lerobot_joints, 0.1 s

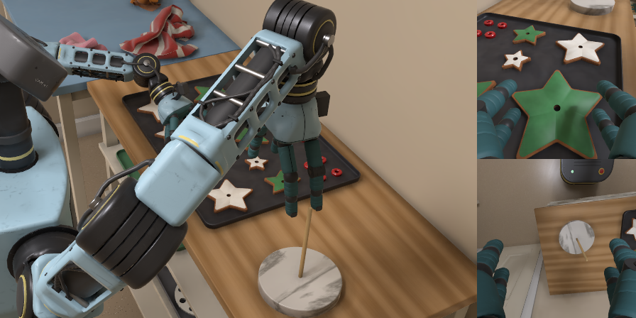R joints -17 145 50 75 140 -115 -60, 398 -257 370, 0 0 -100, 0 100 0, 112, tips 19 -66 131, 19 66 131, -19 66 131, -19 -66 131. L joints 112 94 -121 113 -41 49 -161, 452 267 49, 35 -78 -53, -91 -41 0, 86, tips 19 51 131, 19 -51 131, -19 -51 131, -19 51 131. Torso joints 552. Base. Camera 73 -852 912, 31 73 -61, 93 -37 4
{"right_j1.pos": -17.1, "right_j2.pos": 145.2, "right_j3.pos": 49.6, "right_j4.pos": 74.6, "right_j5.pos": 140.4, "right_j6.pos": -115.2, "right_j7.pos": -60.1, "right_grip.pos": 100, "right_thumb_x.pos": 18.6, "right_thumb_y.pos": -65.8, "right_thumb_z.pos": 131.2, "right_index_x.pos": 18.6, "right_index_y.pos": 65.7, "right_index_z.pos": 131.2, "right_middle_x.pos": -18.6, "right_middle_y.pos": 65.7, "right_middle_z.pos": 131.2, "right_ring_x.pos": -18.6, "right_ring_y.pos": -65.7, "right_ring_z.pos": 131.2, "left_j1.pos": 111.8, "left_j2.pos": 94.0, "left_j3.pos": -120.9, "left_j4.pos": 112.8, "left_j5.pos": -40.7, "left_j6.pos": 49.1, "left_j7.pos": -161.1, "left_grip.pos": 77, "left_thumb_x.pos": 18.6, "left_thumb_y.pos": 51.2, "left_thumb_z.pos": 131.2, "left_index_x.pos": 18.6, "left_index_y.pos": -51.0, "left_index_z.pos": 131.3, "left_middle_x.pos": -18.6, "left_middle_y.pos": -50.9, "left_middle_z.pos": 131.4, "left_ring_x.pos": -18.6, "left_ring_y.pos": 51.0, "left_ring_z.pos": 131.3, "t1.pos": 552.4, "forward.pos": 0.0, "left.pos": 0.0, "turn_left.pos": 0.0}

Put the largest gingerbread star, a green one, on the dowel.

{"right_j1.pos": -17.1, "right_j2.pos": 145.2, "right_j3.pos": 49.6, "right_j4.pos": 74.6, "right_j5.pos": 140.4, "right_j6.pos": -115.2, "right_j7.pos": -60.1, "right_grip.pos": 100, "right_thumb_x.pos": 18.6, "right_thumb_y.pos": -65.8, "right_thumb_z.pos": 131.2, "right_index_x.pos": 18.6, "right_index_y.pos": 65.7, "right_index_z.pos": 131.2, "right_middle_x.pos": -18.6, "right_middle_y.pos": 65.7, "right_middle_z.pos": 131.2, "right_ring_x.pos": -18.6, "right_ring_y.pos": -65.7, "right_ring_z.pos": 131.2, "left_j1.pos": 111.1, "left_j2.pos": 93.7, "left_j3.pos": -121.5, "left_j4.pos": 112.5, "left_j5.pos": -40.2, "left_j6.pos": 48.3, "left_j7.pos": -162.6, "left_grip.pos": 78, "left_thumb_x.pos": 18.6, "left_thumb_y.pos": 51.4, "left_thumb_z.pos": 131.1, "left_index_x.pos": 18.6, "left_index_y.pos": -51.4, "left_index_z.pos": 131.3, "left_middle_x.pos": -18.6, "left_middle_y.pos": -51.3, "left_middle_z.pos": 131.3, "left_ring_x.pos": -18.6, "left_ring_y.pos": 51.4, "left_ring_z.pos": 131.3, "t1.pos": 552.4, "forward.pos": 0.0, "left.pos": -0.1, "turn_left.pos": 0.0}
